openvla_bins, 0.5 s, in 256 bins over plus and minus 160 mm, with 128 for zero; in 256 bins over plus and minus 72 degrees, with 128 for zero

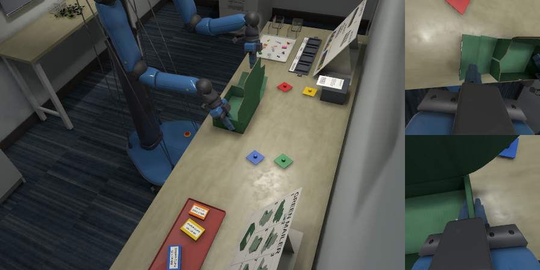R 135 -41 1488, 58 73 35, -43 64 -63, 14. L 254 -345 1642, 11 87 48, -49 46 -74, 0. Base. Camera 1923, -8 -68 -73

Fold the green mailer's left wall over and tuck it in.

128 128 128 128 128 128 18 147 149 187 123 123 127 0 128 128 128
